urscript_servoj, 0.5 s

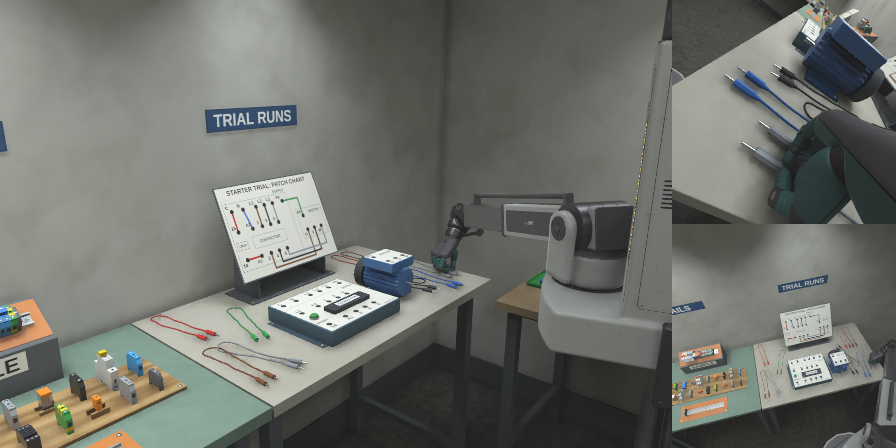R joints 55 78 274 30 -101 -120, 491 -493 -5, -6 3 -100, 42 91 0, 0, tips 18 38 103, 20 55 103, 7 36 87, -9 32 78, -18 32 70. Torso joints 704. Base. Camera 85 1305 667, 41 -88 -26, -91 -42 -1
servoj([0.9633, 1.3690, 0.274, 0.5256, -1.7587, -2.0863])
rq_move(255)
set_thumb([0.018, 0.038, 0.103])
set_index([0.020, 0.055, 0.103])
set_middle([0.007, 0.036, 0.087])
set_ring([-0.009, 0.032, 0.078])
set_little([-0.018, 0.032, 0.070])
set_torso([0.704])
set_base([0.000, 0.000, 0.0000])

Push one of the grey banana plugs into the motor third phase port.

servoj([0.9632, 1.3673, 0.274, 0.5257, -1.7576, -2.0869])
set_thumb([0.018, 0.043, 0.104])
set_index([0.019, 0.055, 0.103])
set_middle([0.006, 0.036, 0.087])
set_ring([-0.009, 0.031, 0.077])
set_little([-0.017, 0.032, 0.071])
set_base([0.000, 0.000, 0.0001])
